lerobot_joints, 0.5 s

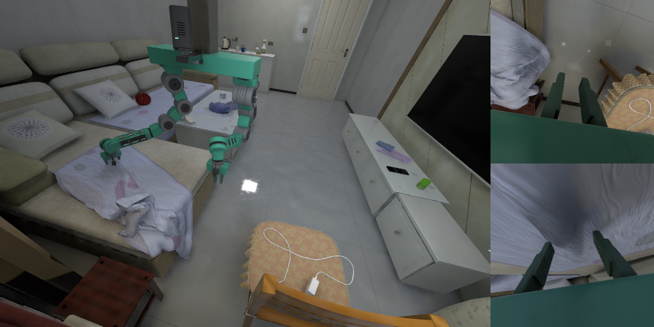R joints 42 -16 53 45 -8 -87 104, 278 -659 446, -22 -50 -83, 91 -41 0, 70. L joints -2 -38 61 91 61 -149 65, 360 221 618, 1 0 -100, -3 100 0, 26. Torso joints 20. Base. Camera 1012 506 1334, -76 -17 -63, -28 96 9
{"right_j1.pos": 42.3, "right_j2.pos": -16.2, "right_j3.pos": 53.0, "right_j4.pos": 44.7, "right_j5.pos": -7.9, "right_j6.pos": -86.7, "right_j7.pos": 104.4, "right_grip.pos": 68, "left_j1.pos": -2.4, "left_j2.pos": -38.2, "left_j3.pos": 61.1, "left_j4.pos": 91.1, "left_j5.pos": 61.1, "left_j6.pos": -149.2, "left_j7.pos": 65.3, "left_grip.pos": 25, "t1.pos": 20.5, "forward.pos": 0.0, "left.pos": 0.0, "turn_left.pos": 0.0}

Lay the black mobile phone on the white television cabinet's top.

{"right_j1.pos": 42.5, "right_j2.pos": -15.7, "right_j3.pos": 52.4, "right_j4.pos": 44.3, "right_j5.pos": -8.3, "right_j6.pos": -85.7, "right_j7.pos": 104.1, "right_grip.pos": 58, "left_j1.pos": -2.4, "left_j2.pos": -38.2, "left_j3.pos": 61.1, "left_j4.pos": 91.1, "left_j5.pos": 61.1, "left_j6.pos": -149.2, "left_j7.pos": 65.3, "left_grip.pos": 25, "t1.pos": 20.5, "forward.pos": 0.0, "left.pos": 0.0, "turn_left.pos": 0.0}
